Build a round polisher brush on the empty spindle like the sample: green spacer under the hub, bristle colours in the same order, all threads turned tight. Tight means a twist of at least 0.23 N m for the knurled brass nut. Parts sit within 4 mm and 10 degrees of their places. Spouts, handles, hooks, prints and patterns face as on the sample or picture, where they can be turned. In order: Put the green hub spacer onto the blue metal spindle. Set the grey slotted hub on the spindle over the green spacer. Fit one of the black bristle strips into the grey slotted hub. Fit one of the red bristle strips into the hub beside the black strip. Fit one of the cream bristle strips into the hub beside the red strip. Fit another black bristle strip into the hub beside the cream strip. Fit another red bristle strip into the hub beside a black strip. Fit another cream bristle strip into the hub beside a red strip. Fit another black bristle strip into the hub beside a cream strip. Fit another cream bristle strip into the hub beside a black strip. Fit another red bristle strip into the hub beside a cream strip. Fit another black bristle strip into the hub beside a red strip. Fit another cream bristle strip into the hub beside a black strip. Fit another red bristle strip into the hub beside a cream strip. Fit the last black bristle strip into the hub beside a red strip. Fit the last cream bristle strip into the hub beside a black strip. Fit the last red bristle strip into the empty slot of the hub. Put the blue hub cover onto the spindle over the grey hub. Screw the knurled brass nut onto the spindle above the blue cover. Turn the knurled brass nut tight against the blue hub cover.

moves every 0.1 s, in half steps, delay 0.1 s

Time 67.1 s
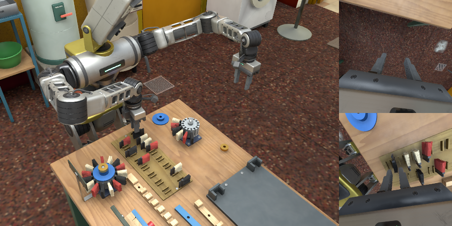C542 R469740492500600500553500415018e432663435 L580709531500600499438500579049e547669594

R500530500
R501520498
R500510500500500500482
hold
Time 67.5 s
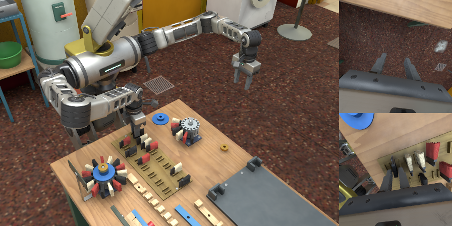C542 R469746492500600500553500415018e433665434 L580709531500600499438500579049e547669594

hold
hold
R500498500
R500488500
R503472499500502500500
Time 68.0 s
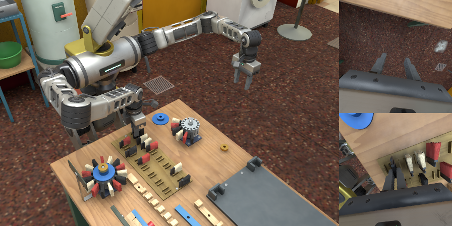C542 R469745492500600500553500415008e433665434 L580709531500600499438500579049e547669594

R514448505500512500500
R529430510500526500500
R557426520499550502500
R583434528499574502500e545458551
